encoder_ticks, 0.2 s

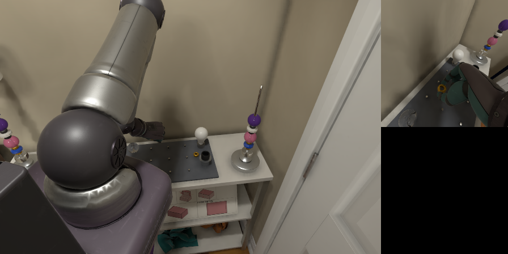R joints -9 72 20 108 49 -56 19, 517 143 127, 33 27 -91, 64 -77 0, 11, tips 15 27 125, 16 61 126, 7 44 67, -10 40 59, -21 40 53. Torso joints 855. Base. Camera -117 -219 765, 74 23 -64, 30 -95 0
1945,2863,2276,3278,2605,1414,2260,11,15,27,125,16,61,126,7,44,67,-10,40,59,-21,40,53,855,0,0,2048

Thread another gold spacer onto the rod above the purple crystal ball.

2011,2756,2269,3353,2639,1447,2249,0,17,38,122,17,51,123,7,44,64,-10,41,58,-21,40,52,855,0,0,2048
